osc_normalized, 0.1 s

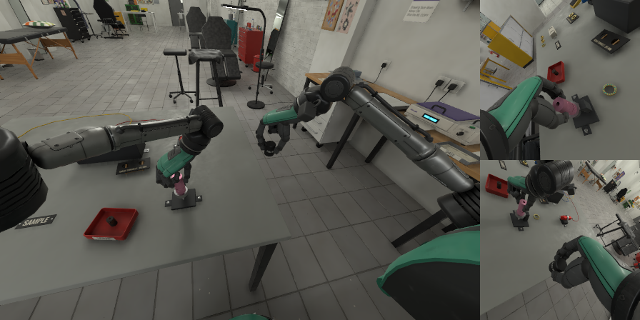R 480 -254 995, 0 -1 -100, 82 58 0, 23, tips 15 27 124, 24 65 126, 6 66 125, -10 43 56, -22 42 51. L 525 19 890, -1 0 -100, 1 -100 0, 25, tips 15 -25 124, 24 -65 125, 6 -64 125, -10 -40 66, -21 -39 59. Base. Head -20 34. Camera 143 -30 1292, 69 -28 -67, -33 -94 5

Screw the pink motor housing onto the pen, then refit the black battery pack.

[0.000, 0.000, 0.000, 0.000, 0.000, 0.000, 0.84, 0.000, 0.000, 0.000, 0.000, 0.000, 0.000, 0.000, 0.000, 0.000, 0.000, 0.000, 0.000, 0.000, 0.000, 0.000, 0.003, -0.003, -0.001, 0.000, -0.004, -0.268, 0.83, 0.001, -0.016, -0.007, 0.000, 0.009, -0.001, 0.000, 0.003, -0.007, 0.000, 0.000, 0.000, 0.006, 0.000, -0.006, 0.000, 0.000, 0.000, 0.000, 0.000]
